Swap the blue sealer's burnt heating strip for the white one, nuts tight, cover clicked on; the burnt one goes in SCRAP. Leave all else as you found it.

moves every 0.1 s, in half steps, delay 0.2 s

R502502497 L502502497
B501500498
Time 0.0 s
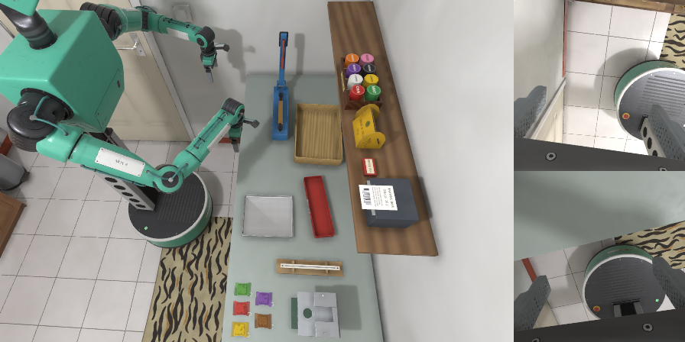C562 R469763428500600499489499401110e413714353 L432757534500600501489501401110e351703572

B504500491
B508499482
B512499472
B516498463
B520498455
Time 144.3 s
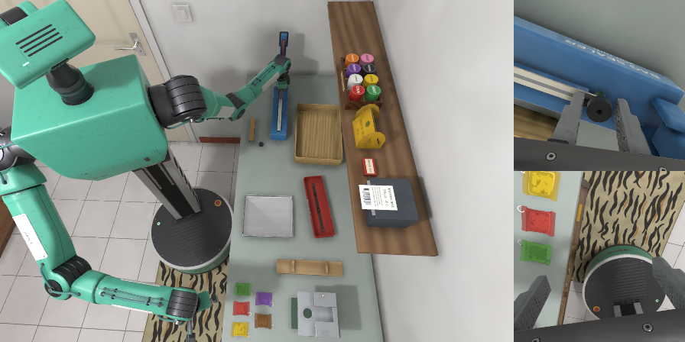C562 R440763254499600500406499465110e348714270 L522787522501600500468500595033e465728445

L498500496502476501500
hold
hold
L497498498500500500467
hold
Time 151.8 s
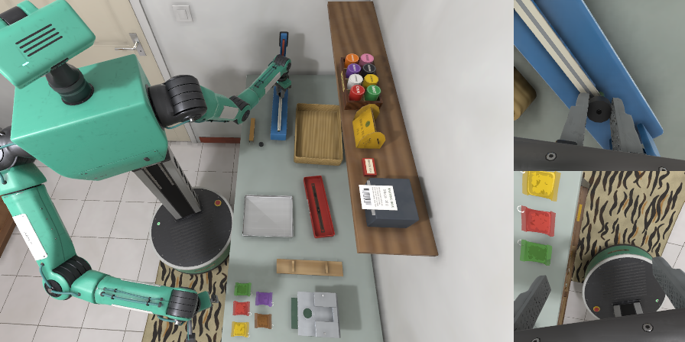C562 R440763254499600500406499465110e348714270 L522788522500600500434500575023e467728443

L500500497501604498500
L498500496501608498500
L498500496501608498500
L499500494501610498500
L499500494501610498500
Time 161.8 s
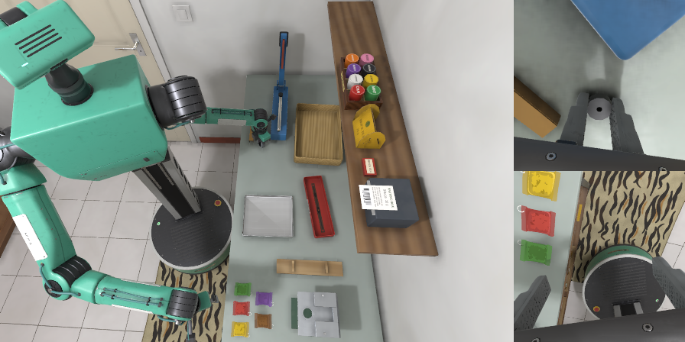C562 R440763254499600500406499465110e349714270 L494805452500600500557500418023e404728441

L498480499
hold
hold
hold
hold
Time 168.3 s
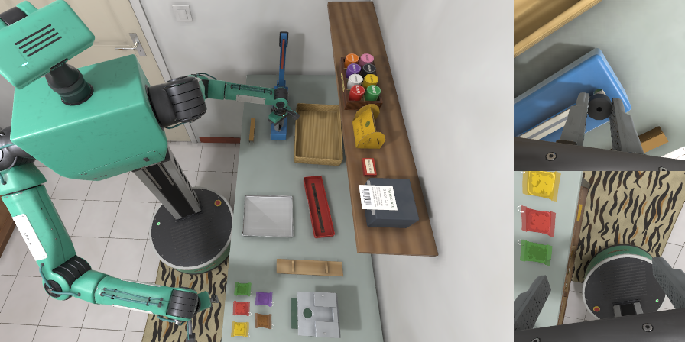C562 R440763254499600500406499465110e348714270 L518787465500600500416500446023e426713465

L497504498500612497500e510500500
L497504498500612497500e510504497
L497502498500612497500e508506496
L497502498500604497510e510500503
L497502498500568497500
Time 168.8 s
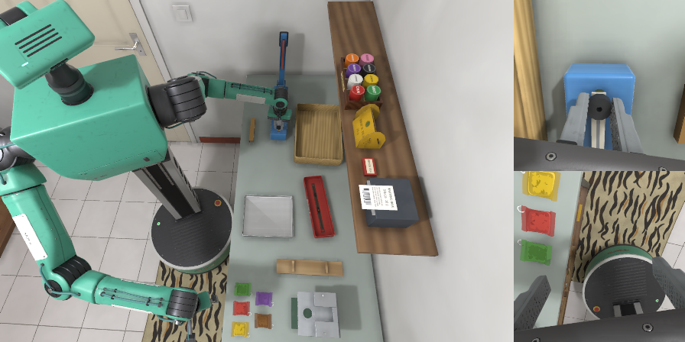C562 R440763254499600500406499465110e348714270 L518787465500600500410500543023e426713464

hold
L500500497500504500500
L500500497500492500500
L500500497500454500500e507526480
L500500497500412500500
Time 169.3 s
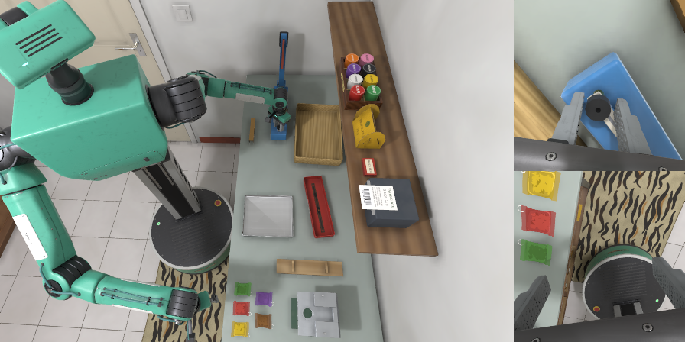C562 R440763254499600500406499465110e348714270 L518787465500600500433500575033e426712465

L498502496502390501500e506556449
L498502496500386503500
L498502496499386502500
L498502499500384500500e515554444
L500500497502386501500
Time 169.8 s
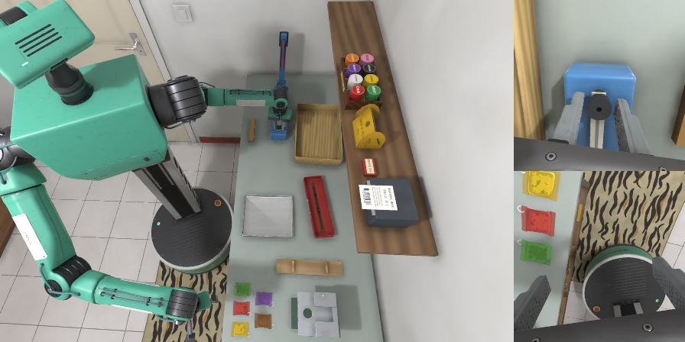C562 R440763254499600500406499465110e348714270 L518787465500600499401500490033e425725453

L500500497500386503500e527552438
L500500497500386503500
L500502497502386501500
L498500499502384501500e538540434
L498500499500386500500
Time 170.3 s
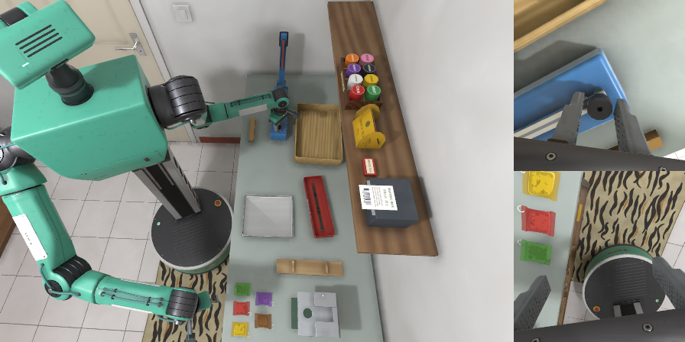C562 R440763254499600500406499465110e348714270 L518787465500600499450499414033e428738436

L500502497500386500500
L500502497502388501500
L500500497500386503500e561524431
L500500497500386500500
L500500497500386500500
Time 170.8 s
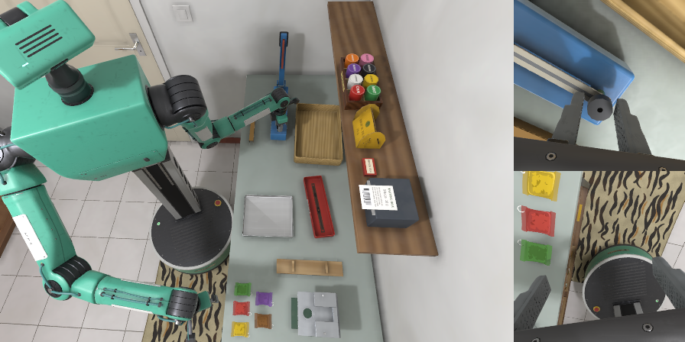C562 R440763254499600500406499465110e348714270 L518787465500600500549500413033e438747416

L498500499502386501500
L498500499500388503500
L500500497500388500500
L500500497500386500500
L500500497502386501500
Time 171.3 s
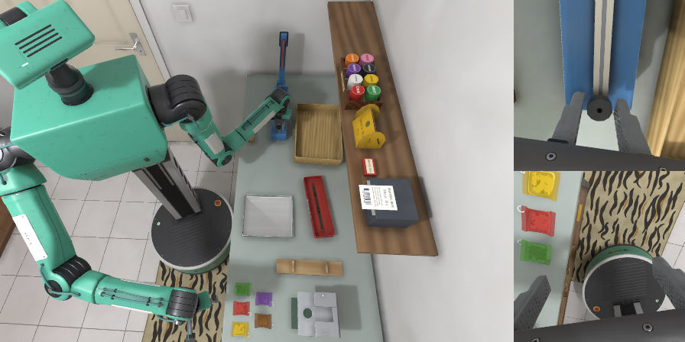C562 R440763254499600500406499465110e348714270 L518787465500600499600500499033e454750397

L500500500500386503500
L500500500500386500500
L498500499500386500500
L500500497502388501500
L500498497502388501500
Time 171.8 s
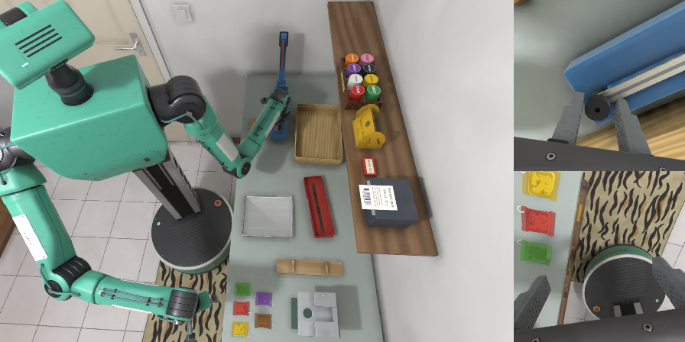C562 R440763254499600500406499465110e348714270 L518787465501600499551500586033e474744381

L500498497502394501500
L498500499500434500500
L498500499500476500500e517492511
hold
hold
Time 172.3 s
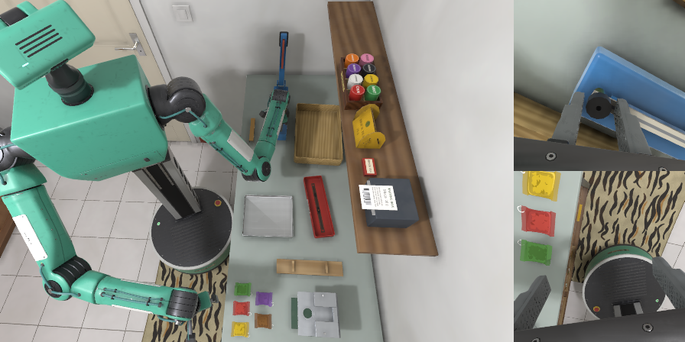C562 R440763254499600500406499465110e348714270 L518787465501600500472501596033e489737374

L498500496
L499500494502500501467
hold
hold
hold
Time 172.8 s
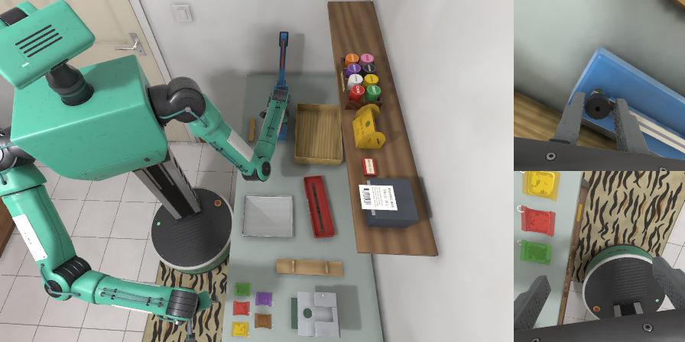C562 R440763254499600500406499465110e348714270 L518787465500600500472500596024e489737374

L497500498500506500500
L498500499500544500500
L498500499500584500500
L498500499501604498500e432538549
L498500499501606498500
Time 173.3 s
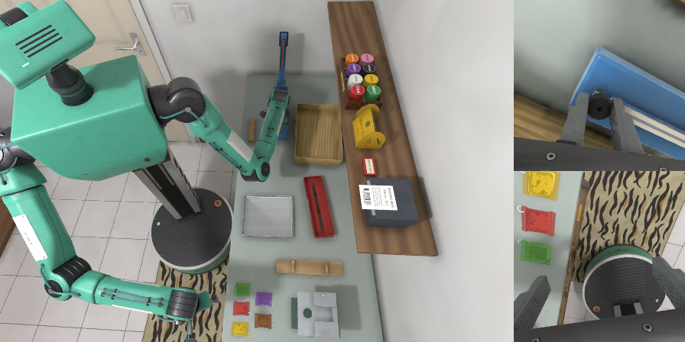C562 R440763254499600500406499465110e348714270 L518787465500600500493500600023e483740376

L498502499500608500500
L498502499500608500500
L498502499501608498500
L500502497501608498500
L500502497503608500500
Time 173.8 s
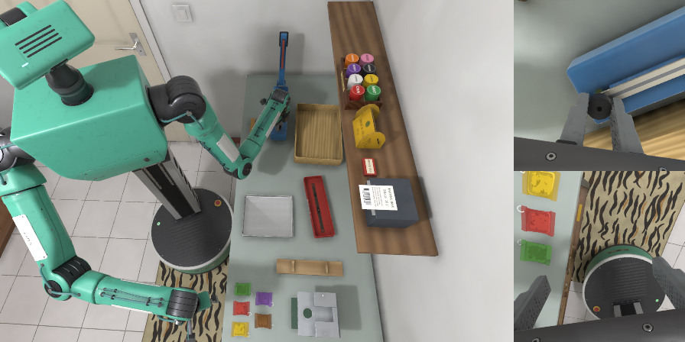C562 R440763254499600500406499465110e348714270 L518787465500600500578500563023e464748388

L500502497503608500500
L500502497501608498500
L500502497501608498500
L498502496501608498500
L498502496501608498500
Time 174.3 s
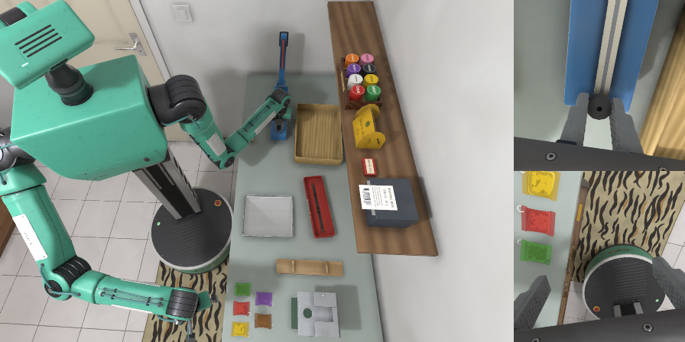C562 R440763254499600500406499465110e348714270 L518787465500600500596500470023e446749405

L498502496501608498500
L498502496501606498500
L498502496501606498500
L498502496500606500500
L498502496500608500500
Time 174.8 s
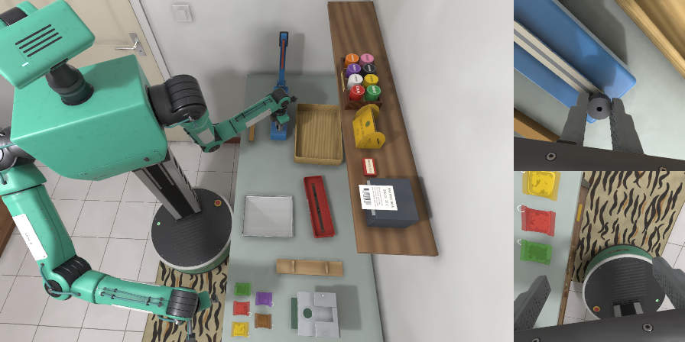C562 R440763254499600500406499465110e348714270 L518787465500600500529500404023e433744424

L499502494500608500500e485462572
L499502494500606500500
L499502494500608500500
L498502493500606500500e496456565
L498502493498606499500
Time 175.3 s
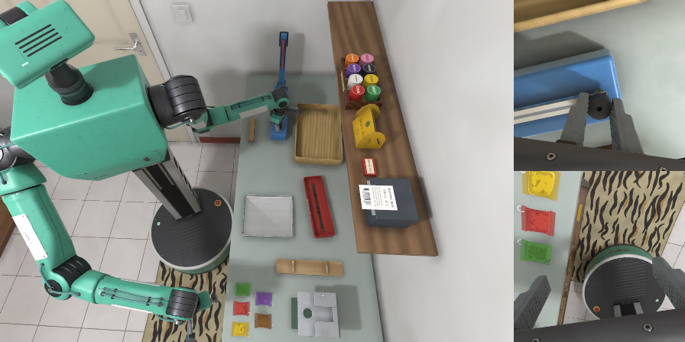C562 R440763254499600500406499465110e349714270 L518787465500600500437500422023e426734442

L498502493498606499500
L498502493500600500510e507454553
L496502495500566500500
hold
hold
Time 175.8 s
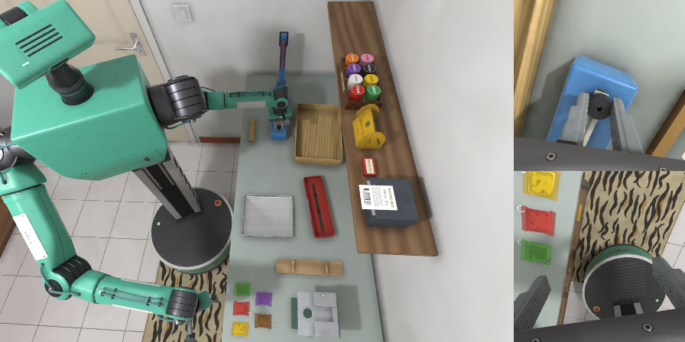C562 R440762254499600500406499465110e348714270 L518787465499600500400499504033e425723455

L501500498501492498500
L501500498500454500500
L500500497500412500500e514542455
L498502496500390500500
L498502496500386500500
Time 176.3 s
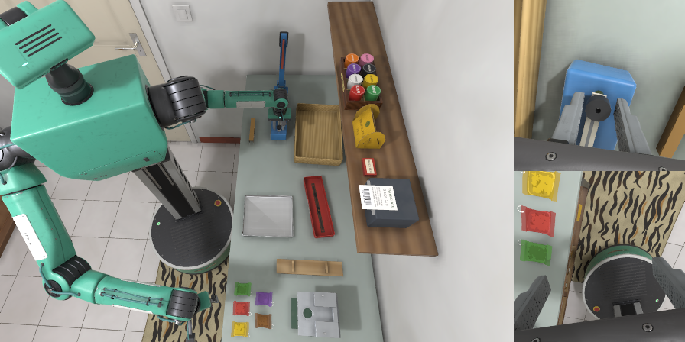C562 R440763254499600500406499465110e348714270 L518787465500600500403500476033e425727451

L500500497502386501500e530548437
L500500497500386503500
L500500497499386502500
L500500500500386500500e543538434
L500502497502386501500
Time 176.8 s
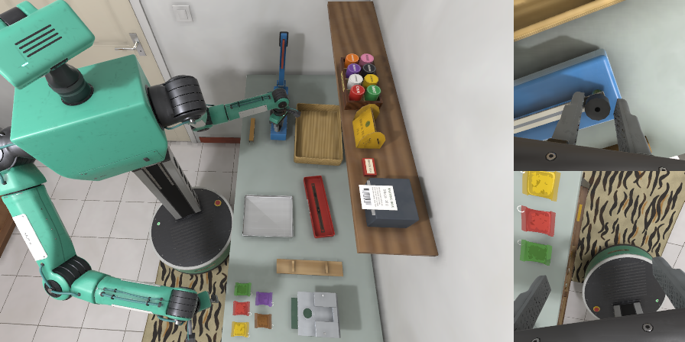C562 R440763254499600500406499465110e348714270 L518787465500600499462499408033e429739433

L500502497502386501500
L500500497502386501500
L500500497499386502500e563522430
L498500499499386502500
L500500497502386501500
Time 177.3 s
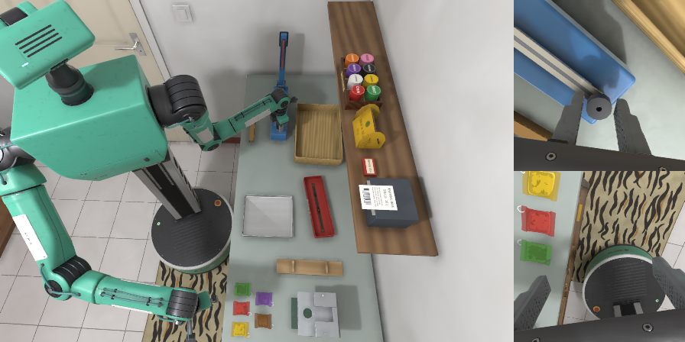C562 R440763254499600500406499465110e348714270 L518787465500600499569499427033e439748413

L500500497502386501500
L500500497500386500500
L498500499500386500500
L498500499502386501500
L498500499500388503500
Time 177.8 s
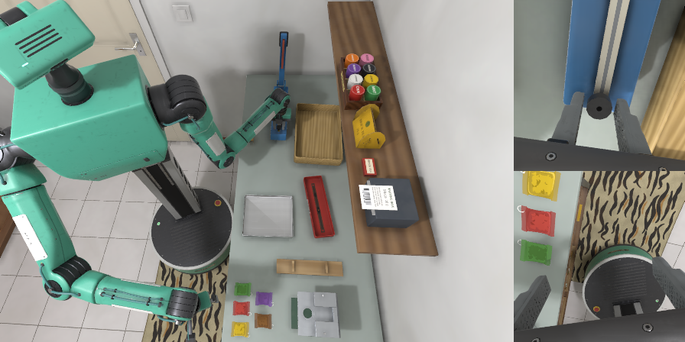C562 R440763254499600500406499465110e348714270 L518787465501600499599499513033e456749394

L500500497499388502500
L501500498500386500500
L498500499502386501500
L498500499502386501500
L498500499502386501500e583458477
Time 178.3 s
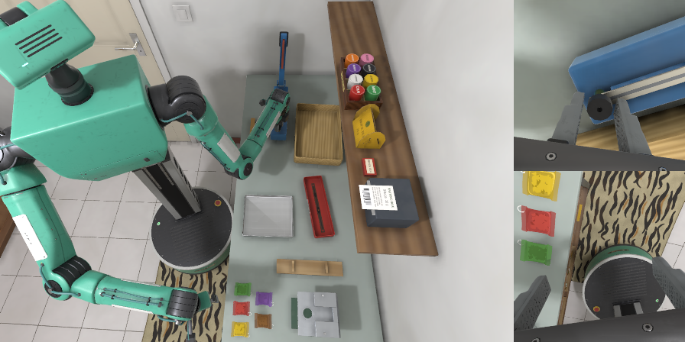C562 R440763254499600500406499465110e348714270 L518787465500600499539501592033e477743379

L498500499502386501500
L498498499502388501500
L500498497500386500500e576448495
L500500497500394500500
L498500499500432500500
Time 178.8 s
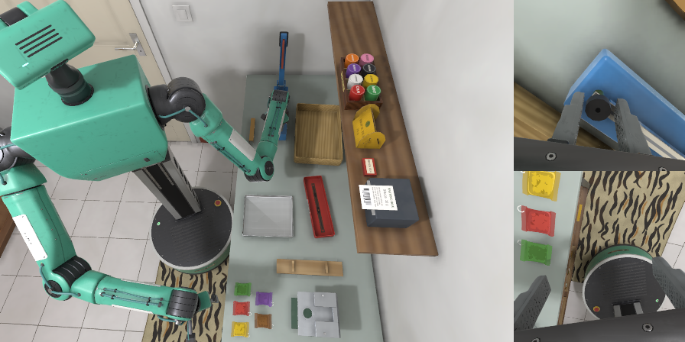C562 R440763254499600500406499465110e348714270 L518787465500600500441500580033e497731372

L498500499500474503500
hold
hold
L500500497501502498467
hold
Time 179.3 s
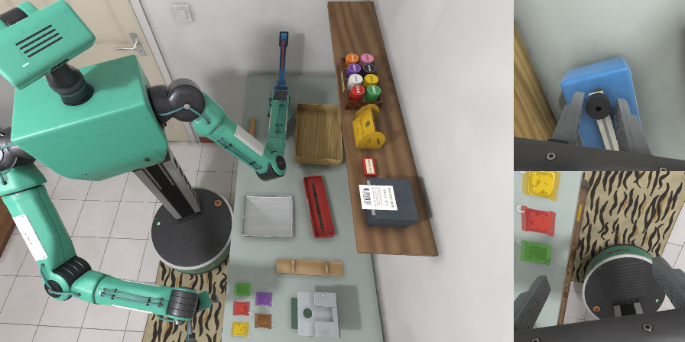C562 R440763254499600500406499465110e348714270 L518787465499600500413500550033e503726371

hold
hold
L497500498500508500500
L497500498500544500500
L497500498500586500500e449544524
